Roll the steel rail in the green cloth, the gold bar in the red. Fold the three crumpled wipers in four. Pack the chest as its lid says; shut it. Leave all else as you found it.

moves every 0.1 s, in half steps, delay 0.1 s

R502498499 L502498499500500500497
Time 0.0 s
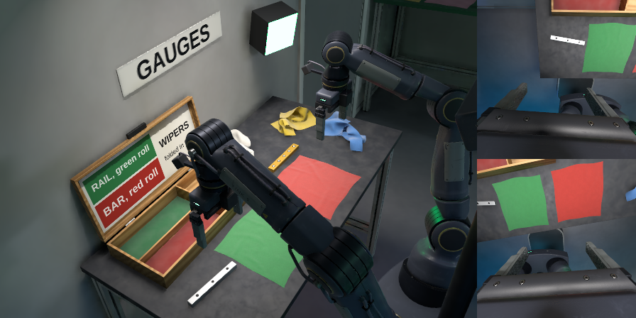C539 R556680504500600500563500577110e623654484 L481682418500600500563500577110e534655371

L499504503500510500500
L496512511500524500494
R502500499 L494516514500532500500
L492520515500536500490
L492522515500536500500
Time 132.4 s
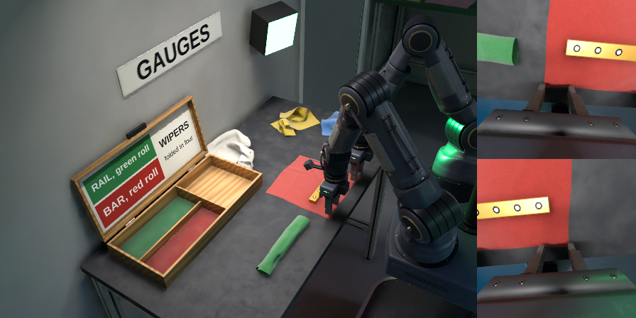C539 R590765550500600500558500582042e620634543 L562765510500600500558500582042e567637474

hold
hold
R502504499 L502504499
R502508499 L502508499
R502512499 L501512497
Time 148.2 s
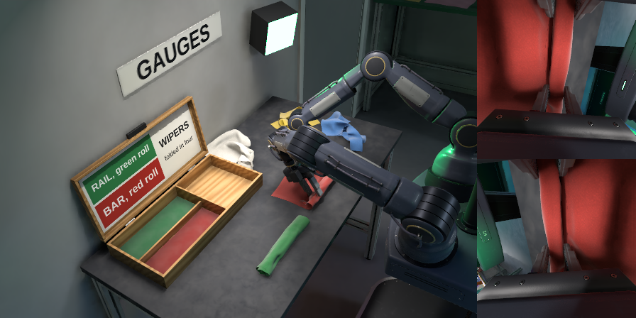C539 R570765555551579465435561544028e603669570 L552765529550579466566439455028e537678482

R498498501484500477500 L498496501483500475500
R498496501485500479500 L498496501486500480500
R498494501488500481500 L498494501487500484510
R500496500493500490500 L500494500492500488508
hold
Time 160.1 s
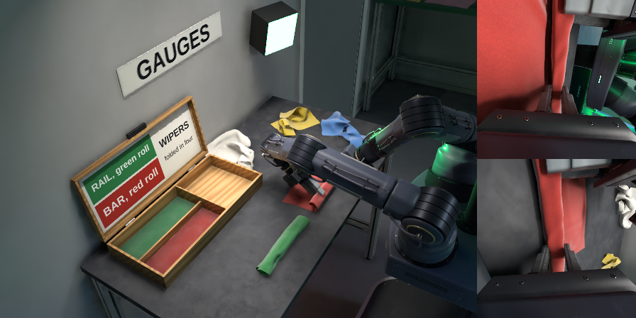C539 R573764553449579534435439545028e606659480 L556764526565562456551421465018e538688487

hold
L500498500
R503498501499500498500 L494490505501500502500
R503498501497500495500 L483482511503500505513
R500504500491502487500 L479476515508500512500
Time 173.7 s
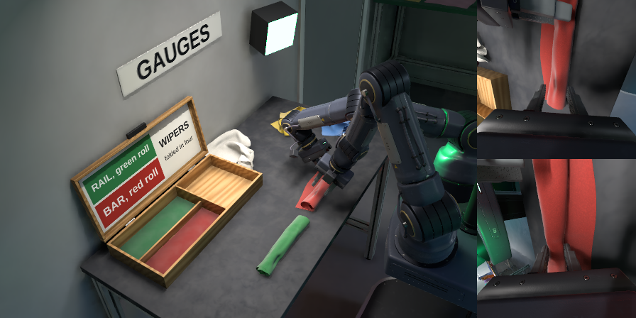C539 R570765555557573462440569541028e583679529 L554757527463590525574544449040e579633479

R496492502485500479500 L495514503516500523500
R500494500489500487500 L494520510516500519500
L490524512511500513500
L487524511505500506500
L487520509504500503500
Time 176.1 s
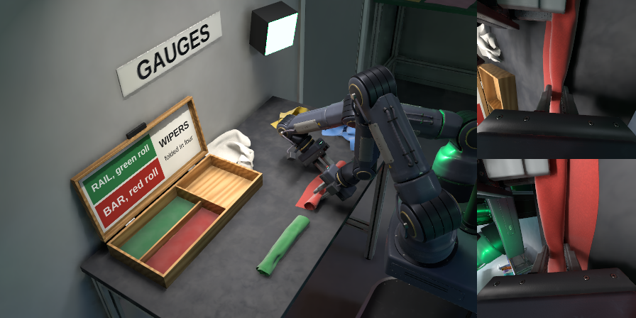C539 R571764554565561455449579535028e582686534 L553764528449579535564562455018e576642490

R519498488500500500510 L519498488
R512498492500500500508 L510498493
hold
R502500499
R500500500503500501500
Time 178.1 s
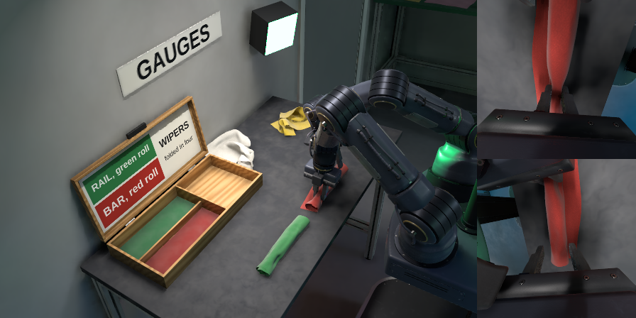C539 R570756554527595482422532553047e594657513 L554766527496600502582505444018e554647476

R505496497522500531500 L499496503479500468500
R507498496521500530500 L497496504478500469500
R505498497520500530500 L496498502478500469500
R505498497521500532500e543464483 L496498502480500470500
R504500496521500530500 L498498501480500470500
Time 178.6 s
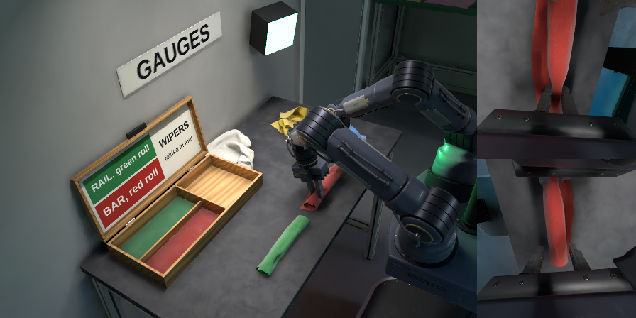C539 R571756554498600501418498557047e605647502 L553765528526595482579469447018e543661477

R504500496521500528500 L499498503479500470500
R504502498520500530500 L497498504479500470500
R504504500519500529500e537452569 L497498504482500473500
R506508499515500521500e535452623 L498498501484500477500
R509506500514500515500e534464662 L498496501487500482500
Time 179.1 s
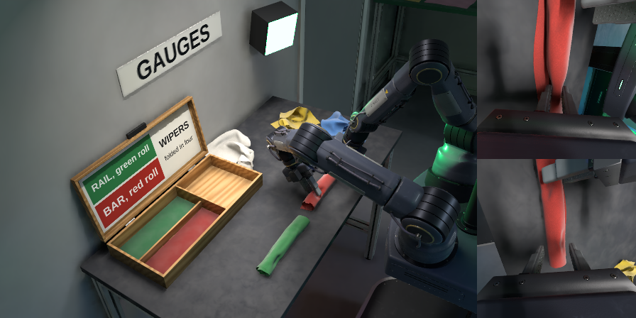C539 R572757553470593520423463553047e616636508 L552765529552578465565438456018e539677484

R507498501513500516500e533484669 L499494503489500483500
R501494497513500518500e521504632 L500494500490502485500
R495494494513500521500 L500496500491502487500
R496500491512500519500 L500496500492500488500
R497502490512500519500 L500494500492500488500
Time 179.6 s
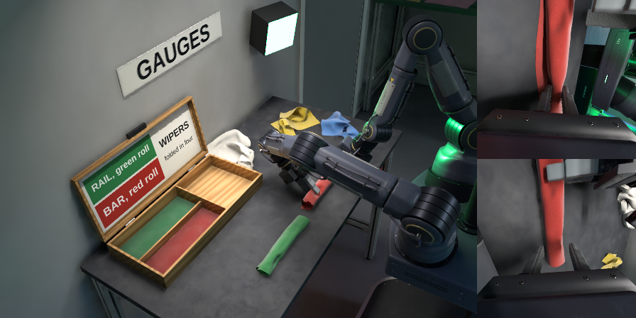C539 R572757553456584531431446548047e622633543 L551764530562566457554425463018e539688489

R489500479509500513500 L501496497496500491500
R479500463 L502498499
R470502454
R466504454 L502498499500500500500
R470510470
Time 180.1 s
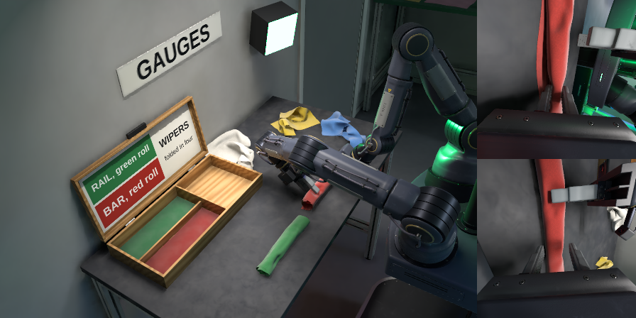C539 R567758545450579535435439545047e615637541 L551764529565562455551421465018e539692491

R474520488
R479526504
R482526509
R488518508
hold
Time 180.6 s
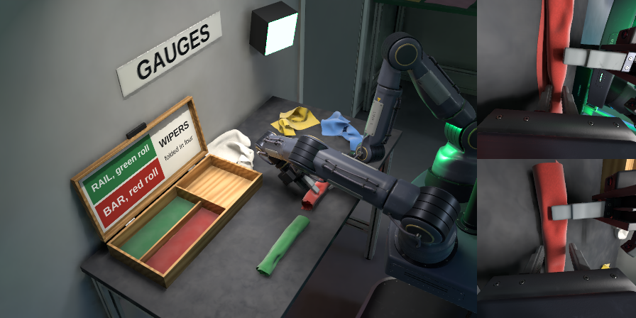C539 R560764544450579535435439545047e608642538 L551764529565562455551421465018e539692491

L502496499
hold
R502498499500500500461
hold
hold
hold
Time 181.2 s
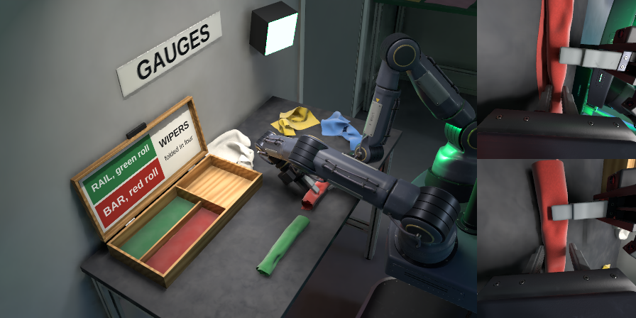C539 R560764544450579535435439545047e607643539 L551764529565562455551421466018e539692491

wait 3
R500498500
hold
hold
L504500498500500500510
hold
hold
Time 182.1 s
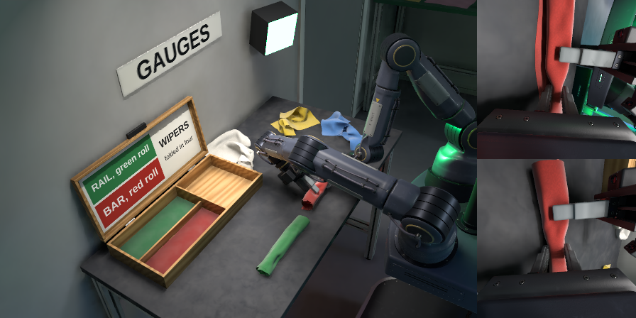C539 R560764544450579535435439545028e607643539 L551764530565562456551421466018e539692491

hold
hold
hold
L488486508
L477476516500500500503
L474474515
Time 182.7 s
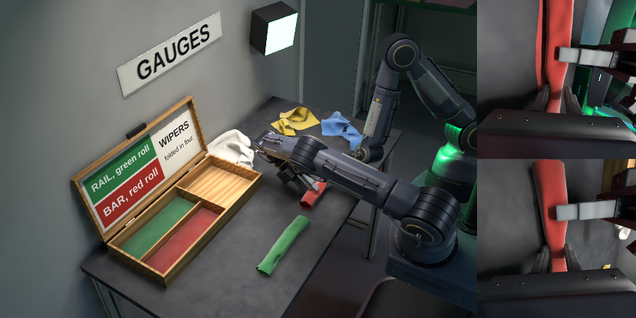C539 R560764544450579535435439545028e607643539 L549762531565562456551421466028e540692491

L476476510501500502500e521498528
R502500499495500494500 L466472499502498508508e528468524
R501502502490500485500 L452466484507496519500
R499502503487500479500e513484482 L447466470508494525504
R500502500485500479500 L453468463509492527500
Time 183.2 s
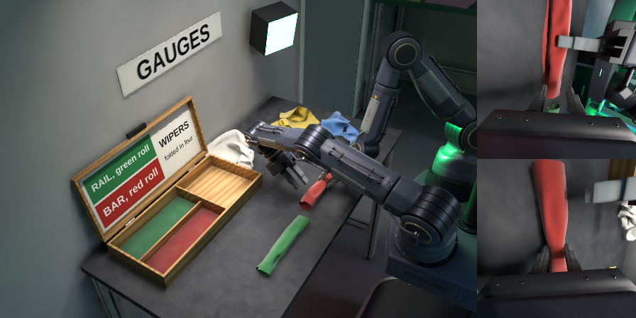C539 R560765544456584531430446548028e608642539 L539755531560569459559427464040e544686495

R497500499485500479500 L461468466507490528500
R496500500486500480500 L476468474506488526500
R496502500486500480500 L484470477504486525504
R499502503485500479500 L487470479502482526500
R501502502484498477500 L491470482502480526500
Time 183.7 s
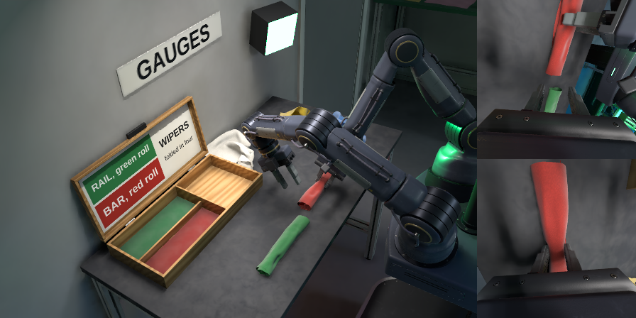C539 R559766544472594520423466553028e610641541 L531747523547582468576444467044e543666483

R501500502483498479500 L494470483502478526500
R502500499487500482500 L494472483501476524500
R502500499490500485500 L495474485500476522500
R503500496492500488500 L498476487502476521500
R508498494493500490500 L503478487504474521500
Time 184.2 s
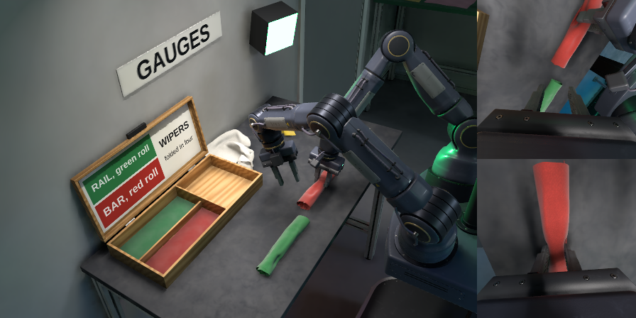C539 R559766545491599506418489556028e611648559 L529740519531592478593465487044e549651474

R517498489494500492500 L504478487504472521500
R523498484495500494500 L506478486503472519500
R527498482496500496500 L506480486502472517500
R530498480497500495500 L509482487502472517500
R530498480498500496500 L510484488504474516500
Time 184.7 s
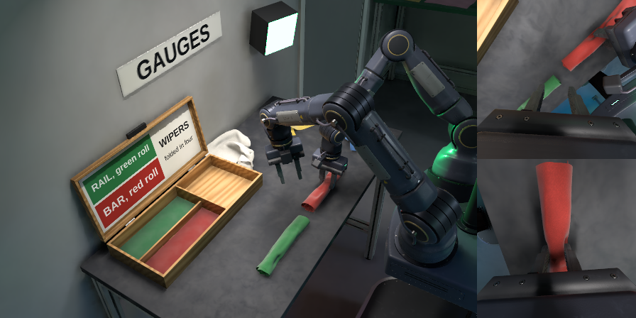C539 R564766541498600501418498557028e612649562 L530735515519597487598483512044e557640466

R530498479498500496500 L508484489503474514500
R529498481 L509486491504474513500
R527498482 L510488493504474513500
R527500482 L510488493506474513500
R527500482 L508490494506476513500
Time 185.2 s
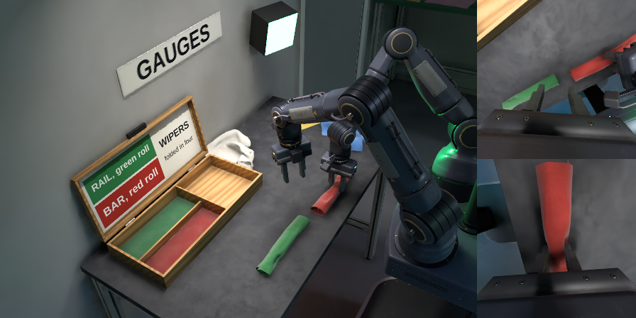C539 R571766536500600500418500557028e613647560 L532731513508600494594495535044e564633460

R525502483 L506492495505478511500
R522502487 L507492496504480509500
R519502488 L504494496504484507500
hold
L502498499
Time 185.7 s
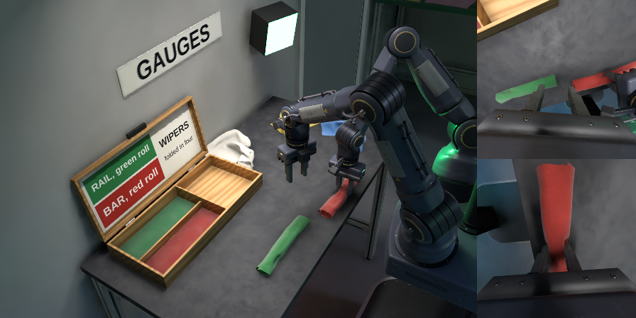C539 R576767533500600500418500557028e614644558 L533730512500600499586500551044e569629456

hold
hold
R502500499500500500524
hold
hold
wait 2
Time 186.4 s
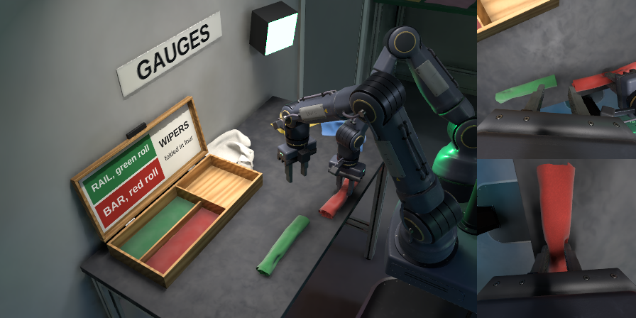C539 R576767533500600500418500557028e614644558 L533730512500600499586500551044e569629456

hold
hold
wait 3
R502474499
R502448499
R502436499
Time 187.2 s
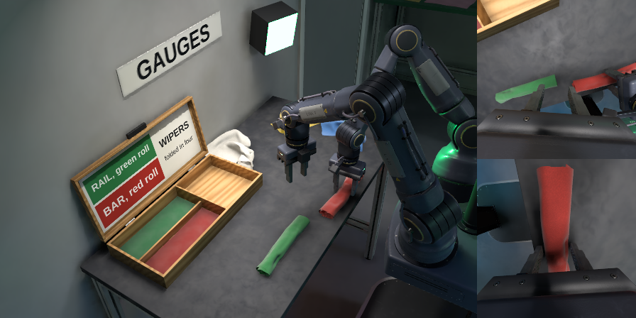C539 R576764533500600500418500557052e615644558 L533730512500600499586500551044e569629456

R504438503
R504438512500508500500
R505438520500514500497
R506440530500522500500
R510442538500528500500
